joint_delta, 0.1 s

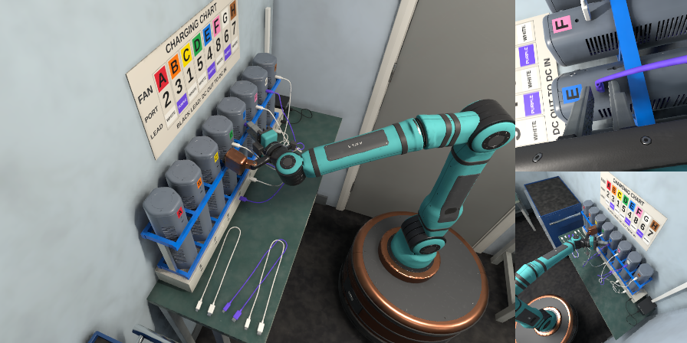R joints -34 1 108 -101 62 22, 749 231 1094, 90 -44 0, 0 0 -100, 20. Camera 308 947 1833, 33 -57 -75, -87 -50 0

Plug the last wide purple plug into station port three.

R473480516518523491500
